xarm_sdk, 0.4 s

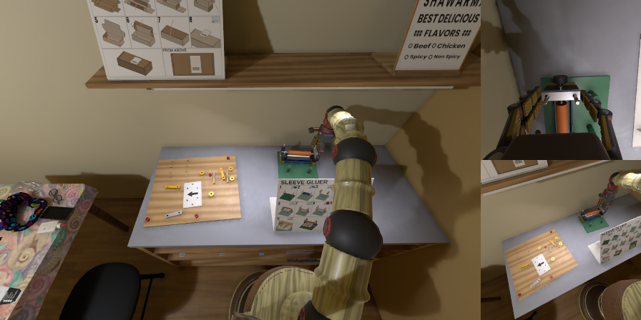R 844 -84 108, 1 0 -100, -99 -14 -1, 83. Base. Camera 55 207 932, 60 14 -79, 22 -98 0
arm.set_servo_cartesian([844.4, -84.3, 107.9, -179.6, -0.3, -81.7])
arm.set_gripper_position(537)
base.move(0.0, 0.0, 0.0)

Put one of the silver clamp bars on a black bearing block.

arm.set_servo_cartesian([844.3, -84.5, 104.8, -179.7, -0.3, -81.7])
arm.set_gripper_position(602)
base.move(0.2, 0.1, 0.0)
